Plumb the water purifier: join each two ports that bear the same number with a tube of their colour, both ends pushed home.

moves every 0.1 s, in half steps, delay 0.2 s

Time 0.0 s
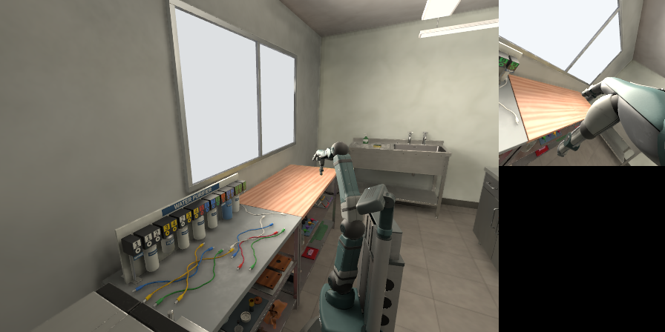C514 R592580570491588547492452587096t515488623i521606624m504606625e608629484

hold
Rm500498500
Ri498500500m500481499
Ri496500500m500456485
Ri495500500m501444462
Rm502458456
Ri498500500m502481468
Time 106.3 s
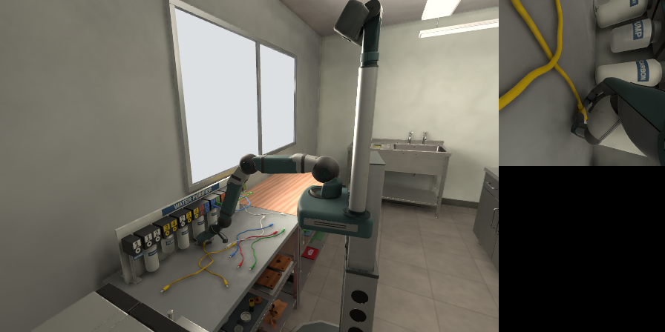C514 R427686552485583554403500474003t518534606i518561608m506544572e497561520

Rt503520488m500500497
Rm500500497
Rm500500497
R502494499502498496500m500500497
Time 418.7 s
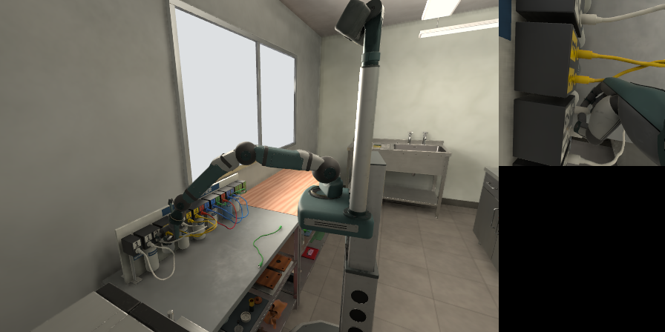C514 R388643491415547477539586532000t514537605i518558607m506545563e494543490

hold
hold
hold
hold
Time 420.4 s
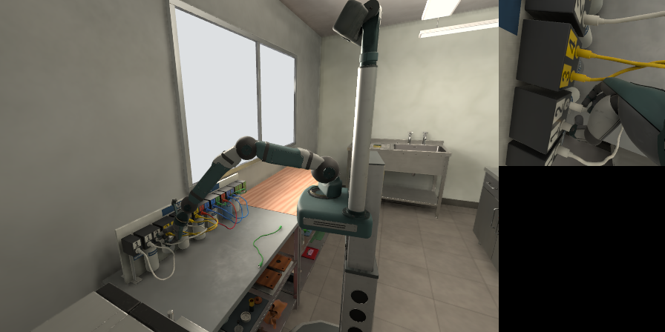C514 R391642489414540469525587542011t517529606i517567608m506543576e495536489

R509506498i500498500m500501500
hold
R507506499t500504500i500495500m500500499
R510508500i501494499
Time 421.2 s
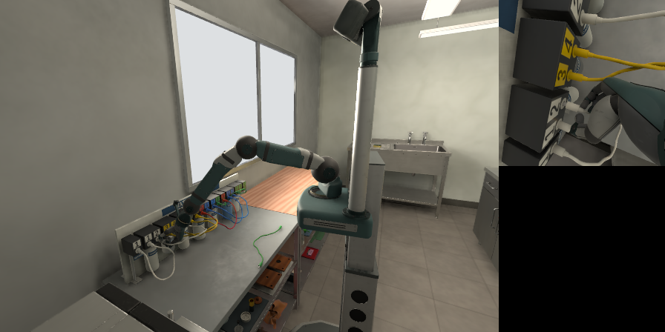C514 R393643488414539468524587543004t517533606i518560608m506544574e496536489

Rt500503500
Rt500503500i500502500
R502502499t500503500i500501500
R496500501t500503500
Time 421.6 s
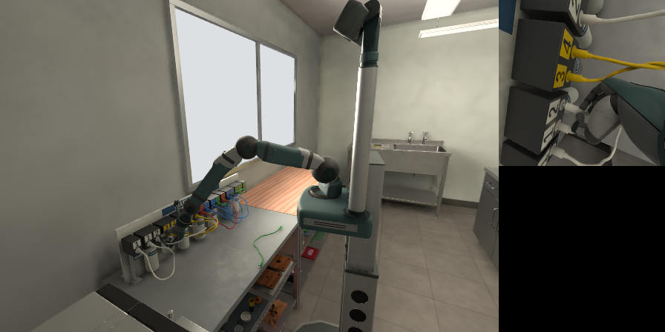C514 R393643488414539468524587543000t517536606i518559608m506544574e496536489

R489500506t500500499i500498499
R483500508t502501498i501496498m500500498
R478500507t503502498m500500497
R474498505501498502500
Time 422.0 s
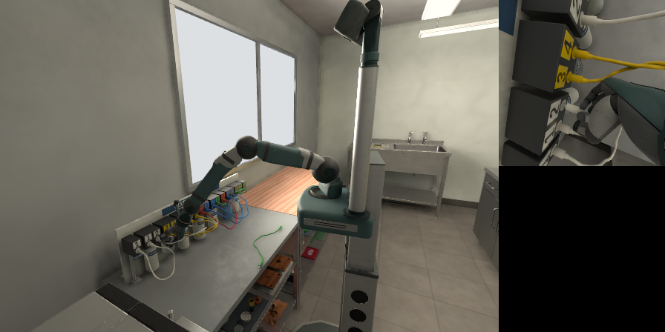C514 R393643489414539469524587543000t515537606i518559608m506544575e495537490

R468498504
R466498501i500496498m500500499
R465496497t507504500i501495498m500500498
R465496494
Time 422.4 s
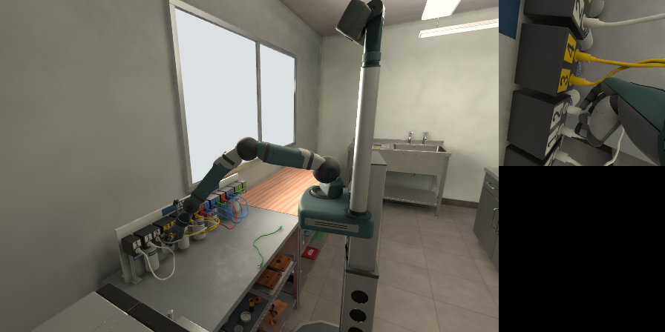C514 R392643491413540470525587542001t511536604i519559608m506544572e495538490

R465494491t508505500i501493497
R470496490
R475498491
R484500492t509506499i501492496m500500499
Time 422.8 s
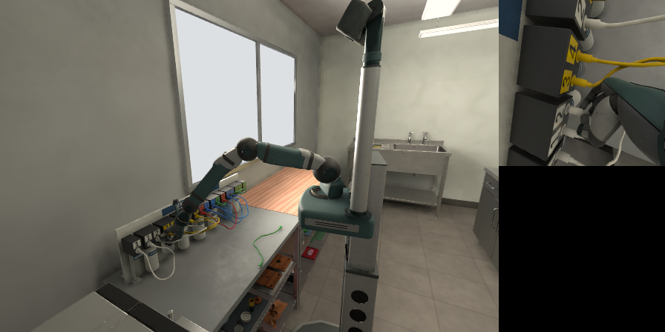C514 R391642491413539470525587542000t509536604i518559608m506544570e495538491

R491502492t510507498i502491495
R499502488
R502502483t509509497i502491495m500500499
R502500483500496500500t507509497i502491495
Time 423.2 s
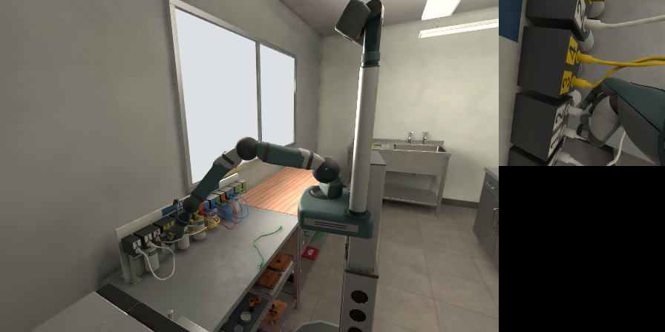C514 R392643491413539470524587542000t510536605i518558608m506544569e495537491

Rt506510496m500500499
R499500488i502490494m500500499
Rt504511495i501489494
hold
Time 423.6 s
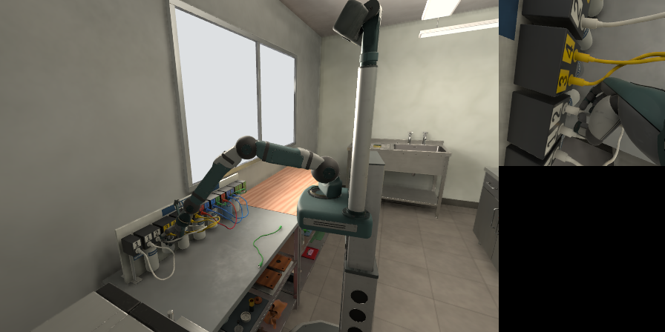C514 R392643490413539469525587542000t515537605i520558608m506544568e495537490

Rt504512494i501488493m500500499
Rt504512494i503487492
hold
Rt502514493i498485490m500500499
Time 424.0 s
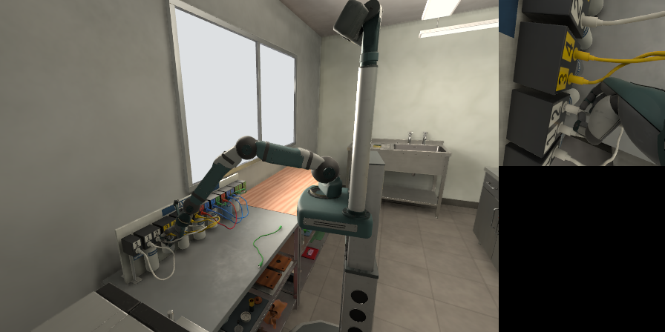C514 R393643489413539469525587542000t517537605i523558609m506544567e495537490

hold
Rt503514493i504485490m500500499
R502500496t503510495i503488492m500500501
R504500495t502501499i501497496m500500502
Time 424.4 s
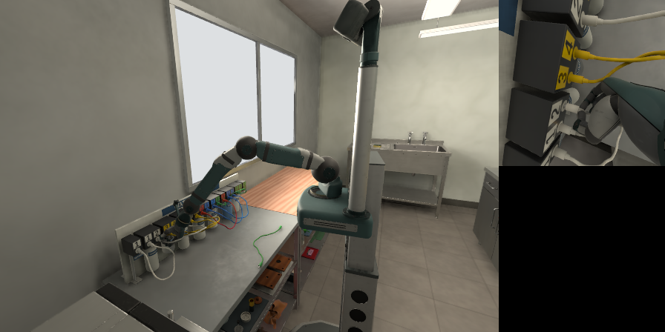C514 R392643489413539469524587542000t517539605i518558609m506544566e495537490

R504498495t501492501i499505498m500499507
Rt499490502i495506498m500500508
Rt499489502i497507499m500500508
R500502497t499495501
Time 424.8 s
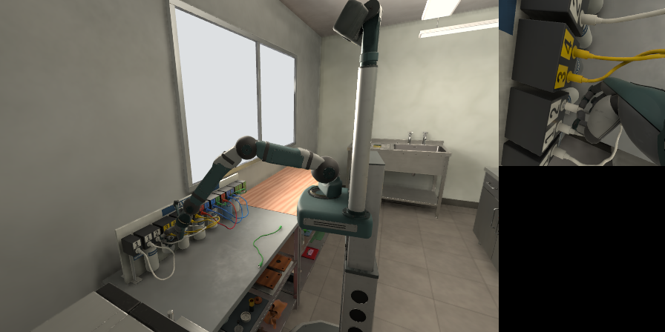C514 R393643489414539469524587542001t518536605i519560607m506543570e496536489

Rt500499500i499503500m500501504
hold
Rm499502503
Ri499500500
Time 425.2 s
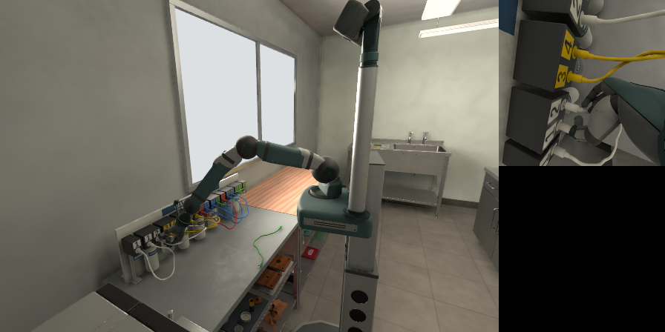C514 R393643489414539468524587542011t517529607i517566607m507543575e496536489

Rt500504500i500498500m499501501
R500504497t500505500i500495500m500500499
R500508497i501495500
Ri501495500
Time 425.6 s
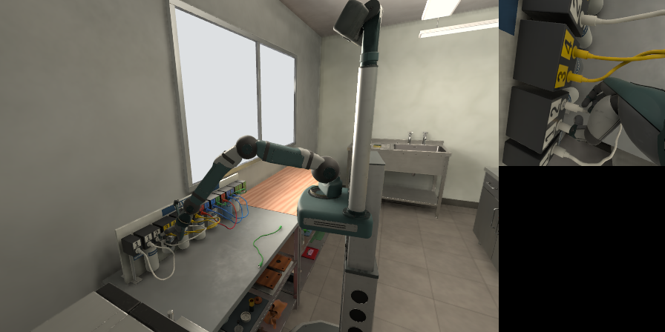C514 R393643488414539468524587542009t518531607i517566608m506543575e496536489

Ri501495500
Ri500495500
Rt500501500i500495500
Rt500503500i500499500
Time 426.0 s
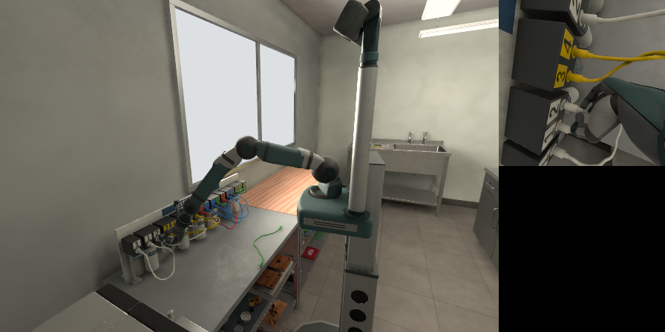C514 R393643488414539468524587542002t518534607i519560608m506543573e495536489

hold
Rt500503500
Rt500503500
R493502501
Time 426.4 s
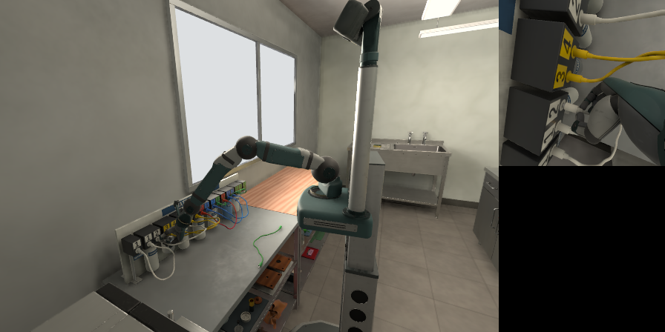C514 R393643488414539468524587542000t518537607i518558608m506543573e495536489

R485500504t500504500
R481498507t501505497i501493497m500501500
R475498510t503513492i503486492m500501498
R469498506t505520486i505480486m500500497
R464492502i504480486m500500497
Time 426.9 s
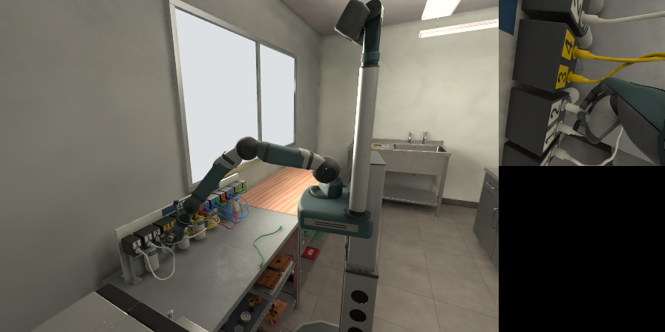C514 R392643489414540469525587542000t515538606i518558608m506543573e495538490

R460490500m500500497
R463490501t507517490m500500497
Rm500500497
hold
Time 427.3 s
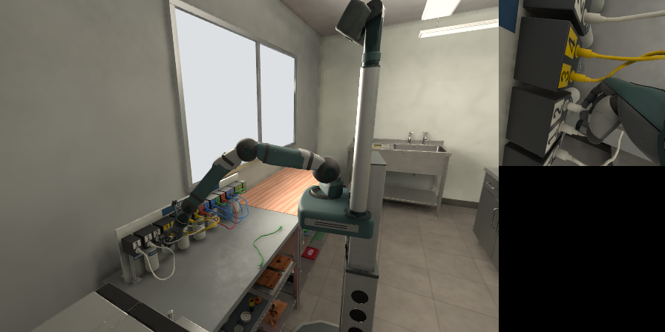C514 R391643489414541469526587542000t513541603i518558607m506544569e495539490

R466488501i504480487m500500497
hold
hold
Rm500500497
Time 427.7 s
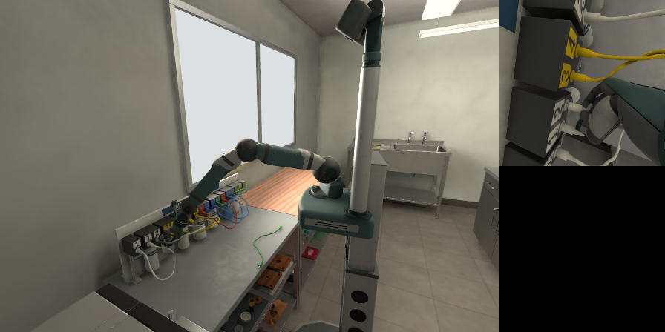C514 R391643489414541469526587542000t513541602i518558607m506545566e495539490

R464490503
R464488503
R463486501
R462486499
R460484498
hold
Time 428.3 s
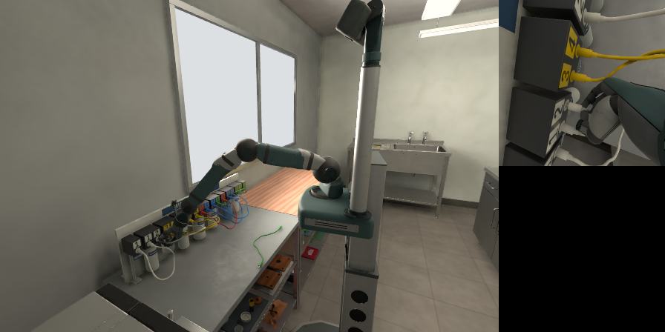C514 R391643489414541469527587542000t513541602i518558607m506545563e495539490

hold
R462482497
hold
R462480497
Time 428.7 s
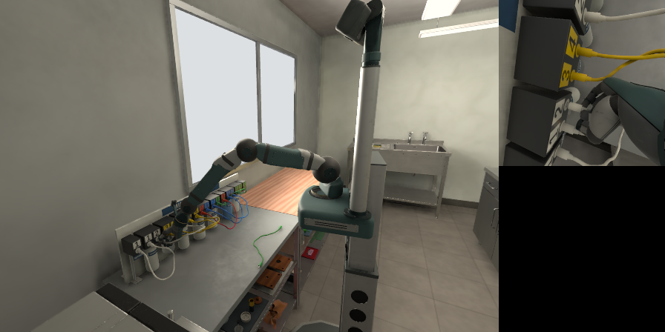C514 R391643489414541470527587541000t513542602i518558607m506545563e495539489

R462478497
hold
R463480498
Rt506514493
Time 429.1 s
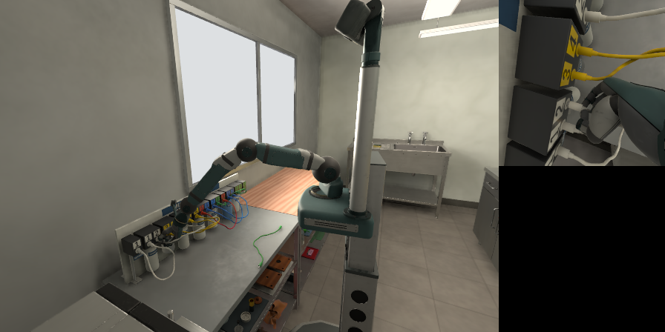C514 R390643488414541469527587541000t514543602i518559607m506545563e495539489

R464482500502496506500
hold
hold
hold
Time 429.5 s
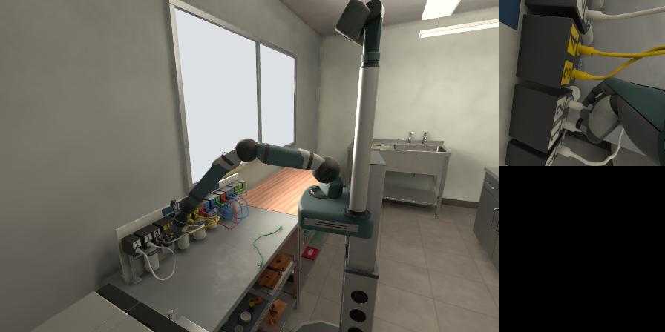C514 R390643488414541469526587541000t515543601i518559606m506545563e495539489

R464482503
R465480504
R465480507
R466480509
R466480508
R468484507
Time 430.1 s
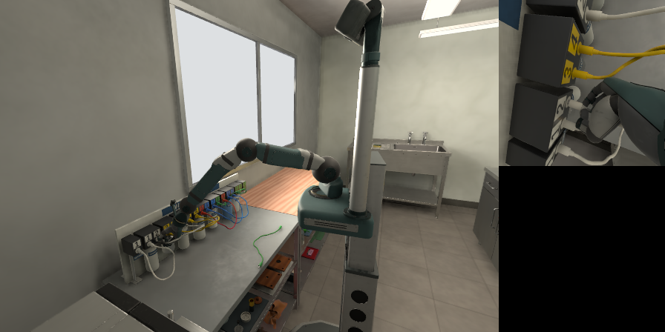C514 R390642488414540469526587541000t515544601i518559607m506545563e495539489

hold
hold
R481490505
R492496506
